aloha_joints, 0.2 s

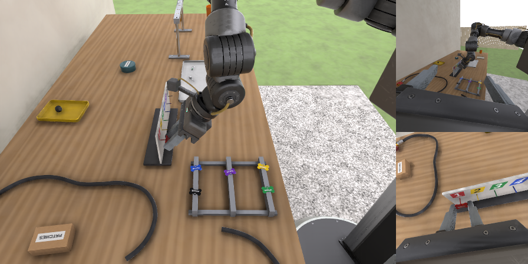R joints 106 34 -127 118 -68 -39 -166, 576 -314 74, 59 -22 -78, -35 -94 0, 27. L joints 54 40 -24 102 -63 33 -128, 528 138 314, -1 -100 -7, -98 2 -22, 110. Torso joints 693. Base. Camera 660 158 547, -23 -69 -69, -94 34 -2
[0.938, 0.692, -0.411, 1.779, -1.100, 0.572, -2.237, 1.00, 1.842, 0.585, -2.209, 2.057, -1.189, -0.683, -2.901, 0.25, 0.693, 0.000, 0.000, 0.000]

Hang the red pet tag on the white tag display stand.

[0.938, 0.692, -0.411, 1.778, -1.100, 0.572, -2.237, 1.00, 1.838, 0.587, -2.207, 2.044, -1.179, -0.682, -2.918, 0.19, 0.693, 0.000, 0.000, 0.000]
